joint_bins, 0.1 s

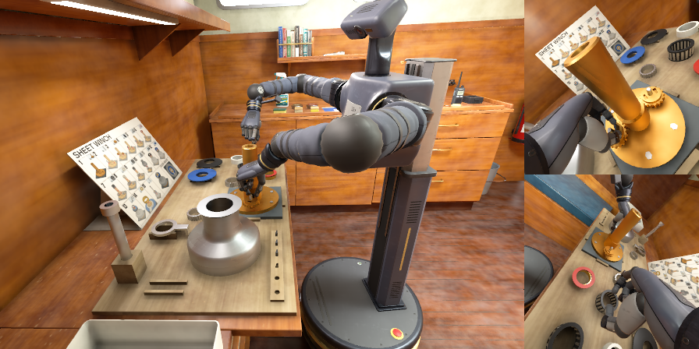R joints 96 74 -95 118 113 -59 -37, 432 -236 134, 0 0 -100, 27 96 0, 11, tips 18 28 107, 18 65 108, 6 43 74, -10 40 66, -21 39 60. L joints 103 50 -116 131 43 -51 80, 462 100 83, 4 -12 -99, -92 39 -8, 5, tips 16 -31 124, 16 -59 125, 7 -44 66, -10 -42 59, -21 -40 54. Torso joints 641. Base. Camera 454 867 510, -4 -90 -43, -100 6 -4

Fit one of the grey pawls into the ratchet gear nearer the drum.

128 128 128 128 128 128 128 30 128 128 128 128 128 128 128 128 128 128 128 128 128 128 128 135 133 126 126 141 136 112 32 128 130 128 128 125 128 128 128 129 128 128 129 128 128 128 128 128 128 128
